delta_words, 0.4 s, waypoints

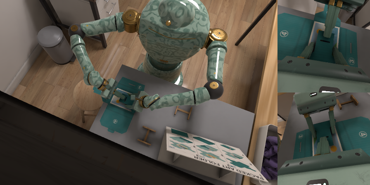R -84 1032 349, 74 60 -30, -38 0 -93, 0. L -42 1050 330, -64 72 26, 38 0 92, 63. Base. Camera 1075, 1 94 34, 100 -1 0

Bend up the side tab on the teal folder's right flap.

R right 0 open 1 L down 3 tipaway 0 close 4 B500500500
